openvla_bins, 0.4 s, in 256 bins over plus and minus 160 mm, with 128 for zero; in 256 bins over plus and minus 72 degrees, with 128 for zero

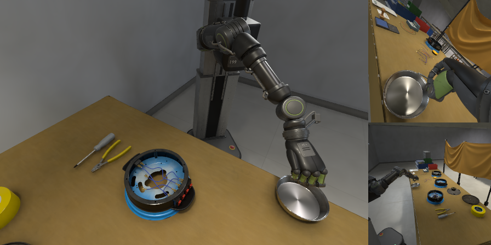R 352 171 513, 12 86 50, 7 49 -87, 0, tips 19 42 96, 23 57 96, 7 50 64, -12 47 58, -25 45 53. Camera 579, 2 -75 -66

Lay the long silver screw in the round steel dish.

127 146 143 128 128 128 0 128 128 128 128 128 128 128 128 128 128 128 128 128 128 128
